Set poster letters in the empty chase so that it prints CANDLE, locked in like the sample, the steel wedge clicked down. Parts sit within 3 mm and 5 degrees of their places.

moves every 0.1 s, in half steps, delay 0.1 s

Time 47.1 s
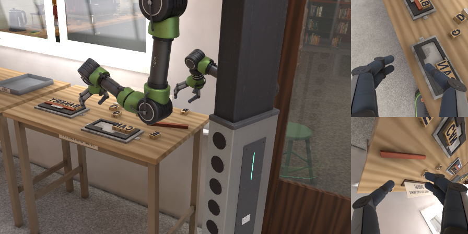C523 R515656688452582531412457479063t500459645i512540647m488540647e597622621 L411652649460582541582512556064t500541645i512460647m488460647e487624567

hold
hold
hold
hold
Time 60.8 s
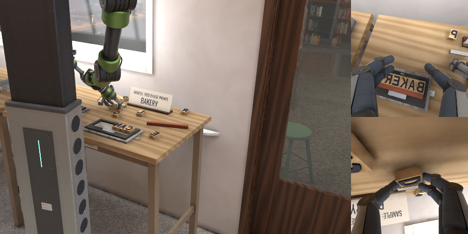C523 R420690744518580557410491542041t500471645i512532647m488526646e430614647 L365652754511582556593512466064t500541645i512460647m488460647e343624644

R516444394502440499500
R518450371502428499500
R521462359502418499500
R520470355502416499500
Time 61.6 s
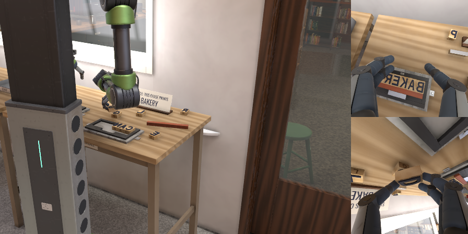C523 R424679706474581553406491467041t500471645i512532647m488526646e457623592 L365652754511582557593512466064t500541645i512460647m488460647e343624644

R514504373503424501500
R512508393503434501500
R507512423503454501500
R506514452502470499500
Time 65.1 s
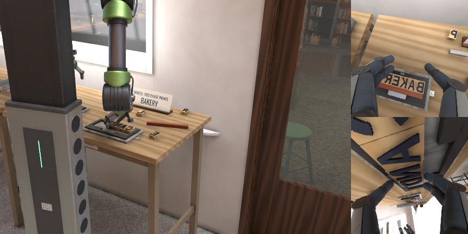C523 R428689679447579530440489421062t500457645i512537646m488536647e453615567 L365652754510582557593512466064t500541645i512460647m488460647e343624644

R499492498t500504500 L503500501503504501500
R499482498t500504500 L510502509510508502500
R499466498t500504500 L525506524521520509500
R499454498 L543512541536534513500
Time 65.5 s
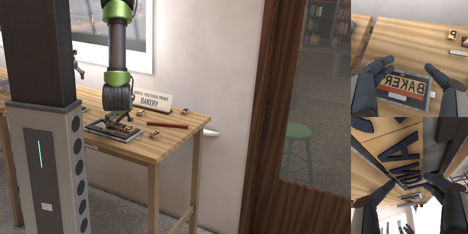C523 R428688679447579530440489421058t500461645i512537646m488536647e453615567 L366653755511580558592514463064t500541645i512460647m488460647e343624644

R506454500500502500500t500501500 L561516553549548519500
R516466502499504498500 L579520558559558523500
R536478509496510495500 L590524555566562524500
R563482515492518490500 L600526547567566526500
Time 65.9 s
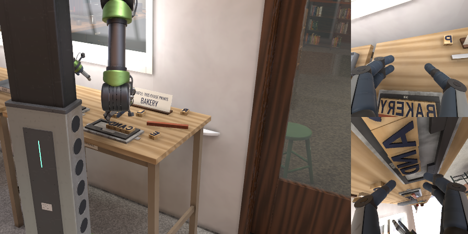C523 R429681679447580530439489422057t500462646i512537646m488536647e452614565 L377655764521564574577535447064t500541645i512460647m488460647e344624646

R594482522487528484500 L606524536568568528500
R625482524481536480500 L610524525568568528500
R646484523478542479500 L613524511569570530500
R661486517476546478500 L613524500569570530500
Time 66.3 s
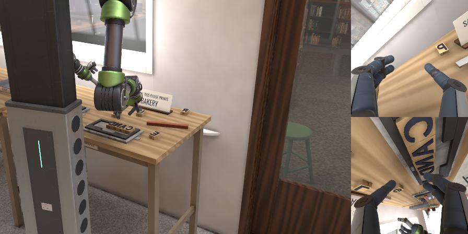C523 R445678683459586531427489433057t500462646i512537646m488536647e446615568 L395659771544538581547567443064t500541645i512460647m488460647e345624650

R667488506476546480500 L614524487567570531500
R671488494476548480500 L614524476565570531500
R670488477479548481500 L612522466565570531500
R666486461482550482500 L609522459565570531500
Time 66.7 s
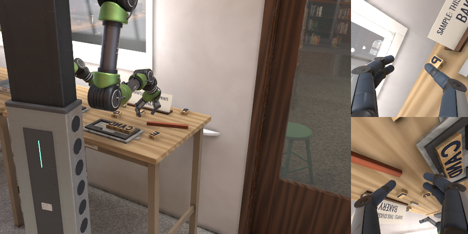C523 R473677684477593528411491456057t500462646i512537646m488536647e439619579 L414663769570519569514591462064t500541645i512460647m488460647e348623655

R661486445484550483500 L605522450565570531500
R659484434489550483500 L600522443566570533500
R653482421493550483500 L595522436566570533500
R648480412497548482500 L589522433566570533500
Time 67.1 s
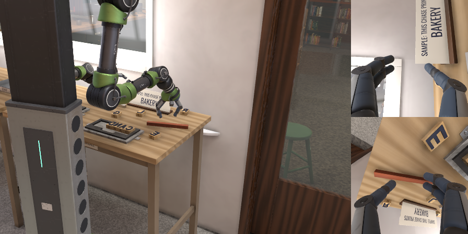C523 R500674676492597524402496483057t500462646i512537646m488536647e436622589 L432666761590512543488599498064t500541645i512460647m488460647e352621659

R642476404498548479500 L583520429567572535500
R640472398500546478500 L575520425567572537500
R636468395502544478500 L568522424567574537500
R633464392502544478500 L560522425567574537500
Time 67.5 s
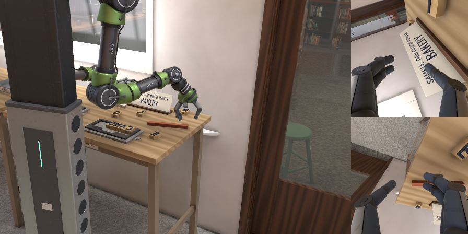C523 R524670661508597524401506510057t500462646i512537646m488536647e434622595 L446670748597521510477587543064t500541645i512460647m488460647e356620662

R629460390501542476500 L552522428570576538500
R629456388501540476500 L545522431570576538500
R628454386501538476500 L538522436573578539500
R627454384501536476500 L530526442573578539500
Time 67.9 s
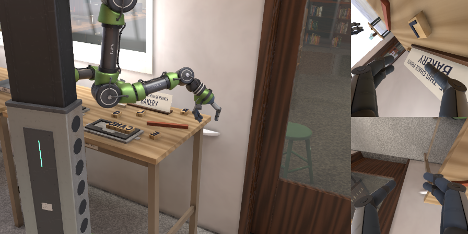C523 R546664643525594521407518533057t500462646i512537646m488536647e436623602 L455675736588544481488558580064t500541645i512460647m488460647e360619663

R624454383499534477500 L523528451573576539500
R624452381495532478500 L519530462569572536500
R623450379494530481500 L513528473558560530500
R620450378494528481500 L508526482542544523500
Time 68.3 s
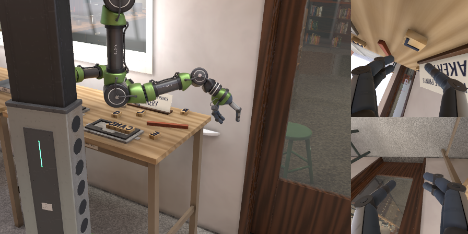C523 R567657624540590515418528549057t500462646i512537646m488536647e445624607 L459680728565571472518522596064t500541645i512460647m488460647e365618662

R620450376495526483500 L502522490526526515500
R617448375493526483500
R614444374494524485500 L497504497505504502500
R612444373493524488500
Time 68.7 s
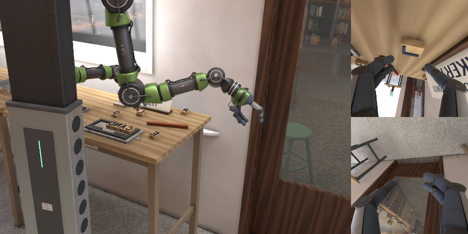C523 R588649603550587505429537560057t500462646i512537646m488536647e460624609 L460684727554580474532510594064t500541645i512460647m488460647e367618662

R609442372493522488500
R606440371492522490500
R597442379492518492500
R583446394495516493500
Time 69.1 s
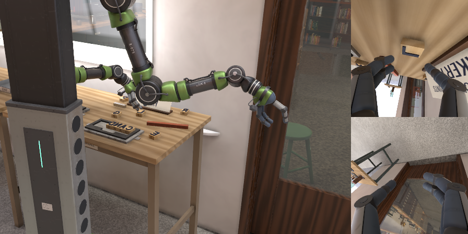C523 R606640582555584496439543567057t500462646i512537646m488536647e479620606 L459684726554580474532509594064t500541645i512460647m488460647e367618662

R563456417496512495500
R543468441
R524478464
R510488483499502498500
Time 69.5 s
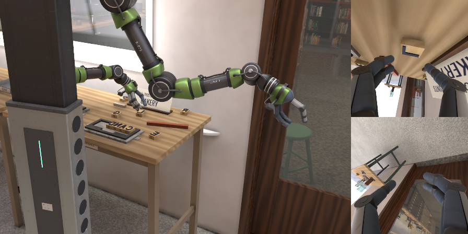C523 R617633569556582490445546570057t500462646i512537646m488536647e492614601 L460684726554580474532509594064t500541645i512460647m488460647e367618662

hold
R498496496
hold
hold
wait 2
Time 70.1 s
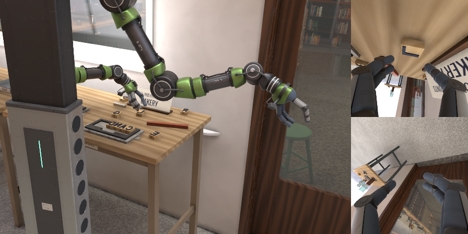C523 R618632567556582490445546570057t500462646i512537646m488536647e494613600 L459684726554580474532509594064t500541645i512460647m488460647e367618662

R496496500
hold
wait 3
L497504499500494500500
L495510498500488500500
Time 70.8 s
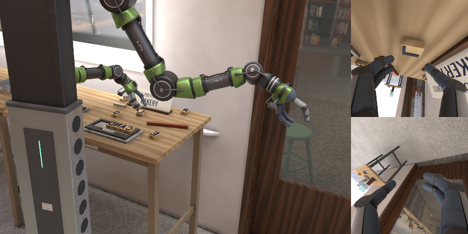C523 R618632568556582490445546570057t500462646i512537646m488536647e494613600 L459684727554580474532509594064t500541645i512460647m488460647e367618662

L495518498500486500500
L495524498500488500500t500499500i500501500m500501500
L497528499t500496500i500503500m500503500
L497530499499496498500t500497500
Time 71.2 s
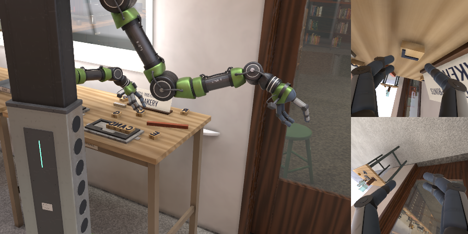C523 R618632568556582490445546570057t500462646i512537646m488536647e494613600 L459686727555580478525509596064t500541645i512460647m488460647e366618661

L497524499t500489500i500511500m500511500
L497520499t500488500i500512500m500512500
L497512499t500496500i500503500m500503500
Lt500497499i500502499m500502499
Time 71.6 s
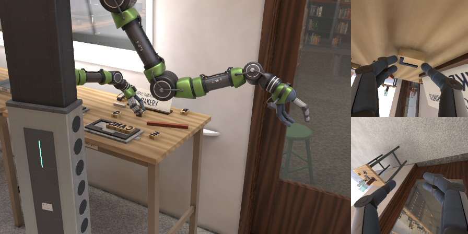C523 R618632568556582490445546570057t500462646i512537646m488536647e494613600 L459691727556580478524510597046t500532645i512468647m488469647e367618662

Lt500495499i500505499m500502499
Lt500493499i500506499m500504499
Lt500493499i500508499m500505500
Li500509499m500504500
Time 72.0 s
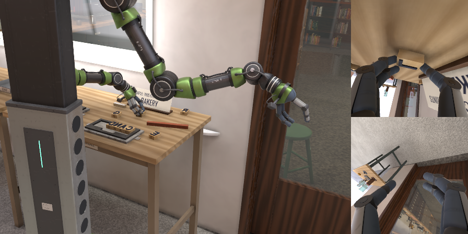C523 R618632568556582490445546570057t500462646i512537646m488536647e494613600 L459692727556580478524510597043t500530645i512468647m488472646e367618662

Lt500493499i500510499
hold
Li500510498
hold
hold
L497500497
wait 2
L494490496
L489478489
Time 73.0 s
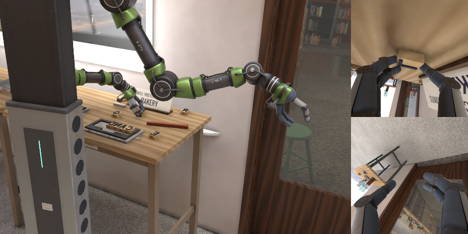C523 R618632568556582490445546570057t500462646i512537646m488536647e494613600 L459692727556580478524510597041t500530645i512468647m488475646e367618662

L474462474502502499500
L457450453
L430448425500506500500
L409452402500508500500
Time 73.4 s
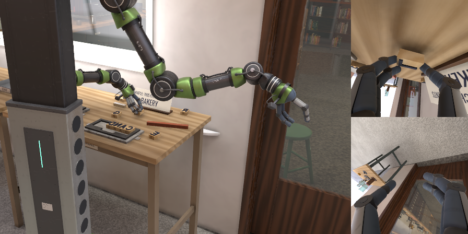C523 R618632568556582490445546570057t500462646i512537646m488536647e494613600 L456687723556580478524509597041t500530645i512468647m488475646e362620657

L396460385500510500500
L388468378500510500500
L387478376500510500500
L389486380497510499500
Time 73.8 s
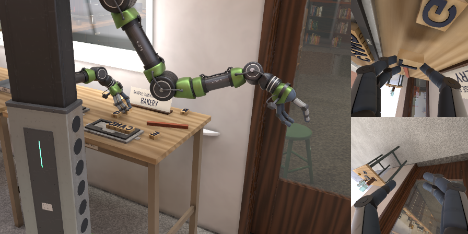C523 R618632568556582490445546570057t500462646i512537646m488536647e494613600 L440680706555580476529509595041t500530645i512468647m488475646e346625640

L401496392497510499500
L416504409
L440510434500506500500
L461514458
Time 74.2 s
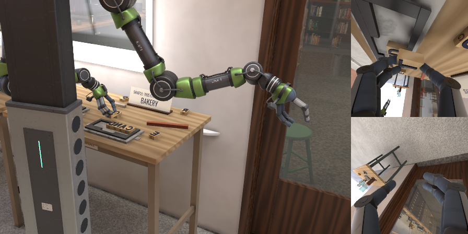C523 R618632568556582490445546570057t500462646i512537646m488536647e494613600 L423679688554580473533509594041t500530645i512468647m488475646e331623622

L480512478
hold
L497502497
hold
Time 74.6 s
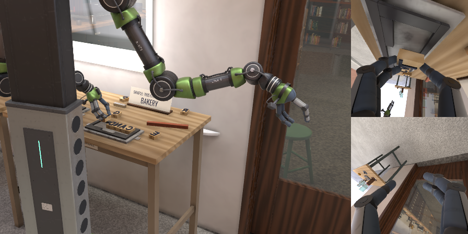C523 R618632567556582490445546570057t500462646i512537646m488536647e494613600 L419681682553580473535509593041t500530645i512468647m488475646e326621617

hold
L498510501497502499500
L499520503495504498500
L499528503495504498500
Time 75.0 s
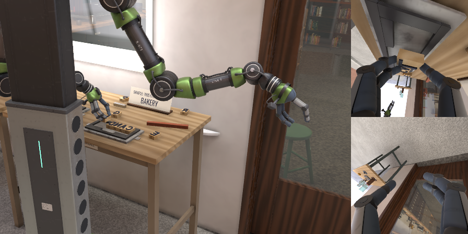C523 R618632568556582490445546570057t500462646i512537646m488536647e494613600 L419682682553580472535510593041t500530645i512468647m488475646e327621618

L499530503
L500528500
L500524500t500495499i500508499
L502518499t500498500i500503500
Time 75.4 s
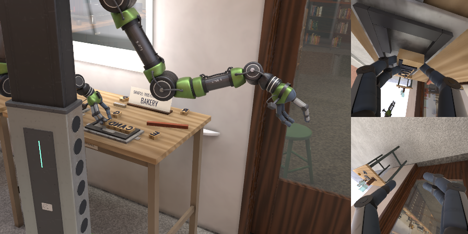C523 R618632568556582490445546570057t500462646i512537646m488536647e494613600 L419687683553579469537511592041t500530645i512468647m488475646e328622619

L503512501t500501500i500499500m500499500
Lt500502500i500498500m500497500
Lt500504500i500497500m500496500
L499504498t500506500i500497499m500495500
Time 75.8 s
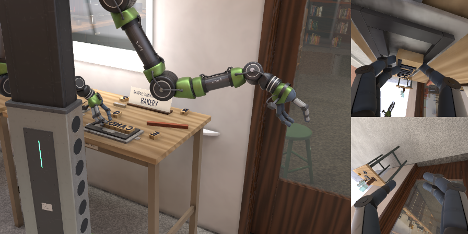C523 R618632567556582490445546570057t500462646i512537646m488536647e494613600 L420688683553579469537511592043t500529645i512465647m488474646e329622620

Lt500510500i500495499m500491500
Lt500511501i500497500
L498504501498500501500t500511501i500501500
Lt500509501
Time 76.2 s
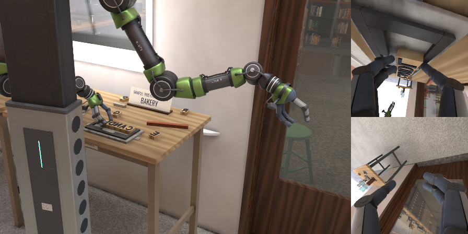C523 R618632567556582490445546570057t500462646i512537646m488536647e494613600 L420688683554579470537511592054t500535645i512461647m488466646e329622620

L498504501t500509501
Lm500499501
L498498501t500508501
L498484501t500500501
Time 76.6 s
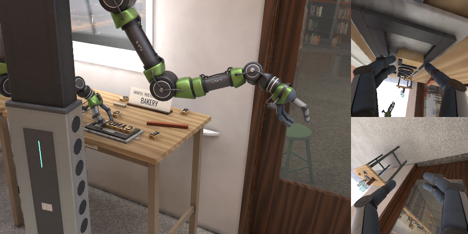C523 R618632567556582490445546570057t500462646i512537646m488536647e494613600 L420689683553579469537511592062t500542646i512463647m488464646e329622620

L499472498t500497500
L505470496504500500500t500495500
L518470490510500504500t500499499i500497500m500497500
L536474483521502509500
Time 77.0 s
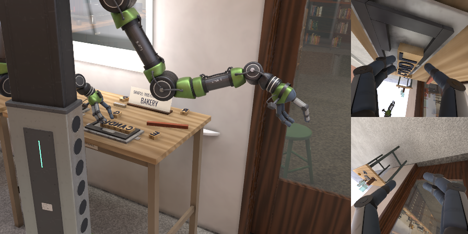C523 R618632568556582490445546570057t500462646i512537646m488536647e494613600 L420685683553579470537511592060t500540646i512463647m488463647e329622619

L562474472531504511500i500497500m500497500
L589476459540506513500
L617478449543508515500
L638482442543512515500
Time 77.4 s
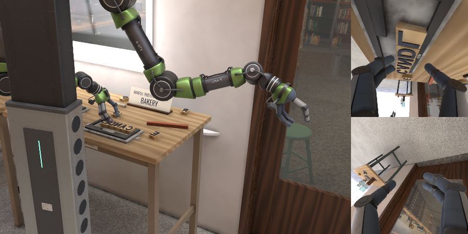C523 R618632568556582490445546570057t500462646i512537646m488536647e494613600 L431681678546587483539497592063t500541645i512461647m488461647e326622624

L649488438537516517500
L653494436528520521500
L651502437520520528500
L648506440515520537500
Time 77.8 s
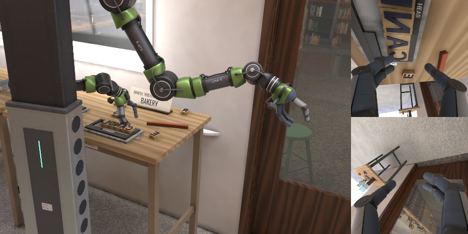C523 R618632568556582490445546570057t500462646i512537646m488536647e494613600 L455680669536593498548484586064t500541645i512460647m488461647e339625635

L631510445513518542500
L611512454511516543500
L580514464510512535500
L553514476506508526500
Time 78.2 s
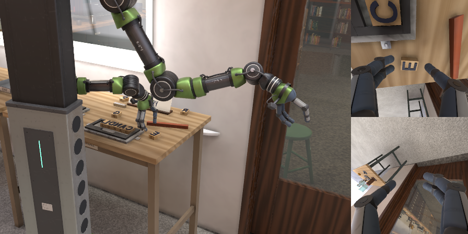C523 R618632568556582490445546570057t500462646i512537646m488536647e494613600 L477683660513599503559490580064t500541645i512460647m488461647e369621638

L527512487504506514500
hold
hold
L499500498500500500500
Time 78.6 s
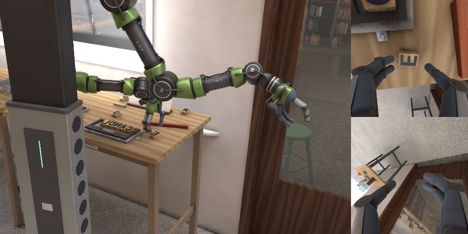C523 R618632568556582490445546570057t500462646i512537646m488536647e493613601 L482685658504600505563493578064t500541645i512460647m488461647e382616638

hold
hold
L499512498
L497524497t500499500i500501500m500501500
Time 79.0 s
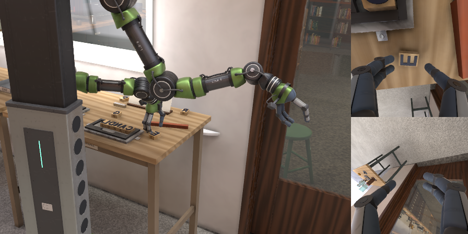C523 R618632568556582490445546570057t500462646i512537646m488536647e494613600 L482685658504600505563493578064t500541645i512460647m488461647e383616638

L497534497t500495500i500504500m500504500
L497536497t500497500i500503500
L497530497t500489500i500511500m500511500
L497522499t500488500i500512500m500512500
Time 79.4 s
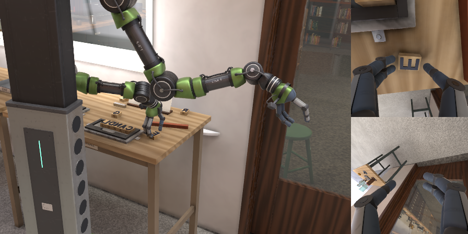C523 R618632568556582490445546570057t500462646i512537646m488536647e494613600 L482690658504600505563494578057t500538645i512463647m488464647e384615638

L497512499t500497500i500503500m500503500
L497506499t500493498i500505499m500506498
Lt500487496i500510497m500510497
Lt500485496i500511497m500511497
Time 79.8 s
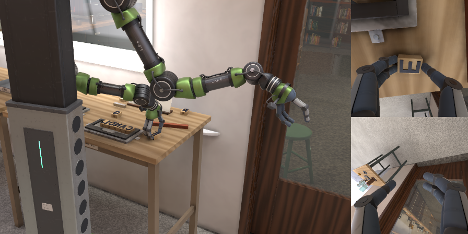C523 R618632568556582490445546570057t500462646i512537646m488536647e494613600 L482693658504600505563493578046t500532645i512469647m488469647e385615638

Lt500484496i500512497m500512497
Li500512498
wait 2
L494488500
L486474504
L460454514502496499500
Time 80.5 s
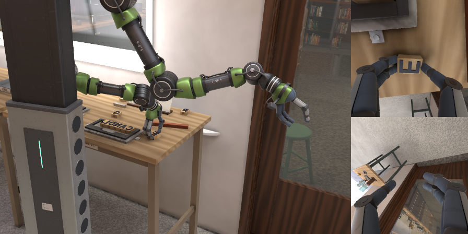C523 R618632568556582490445546570057t500462646i512537646m488536647e494613600 L481692658504600505563494578045t500531645i512469646m488469646e385615638

L431442527502494499500
L395440540500492500500
L369444550500492500500
L351454558500490500500
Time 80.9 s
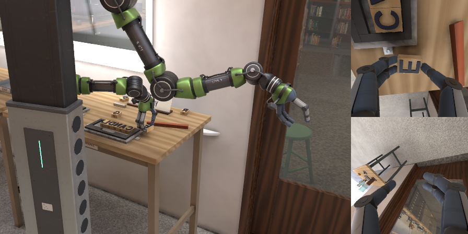C523 R618632568556582490445546570057t500462646i512537646m488536647e494613600 L470683662504600506560493580045t500531645i512469646m488469646e374619638

L343464561500490500500
L342474562500488500500
L342482562501488502500
L342492562501488502500
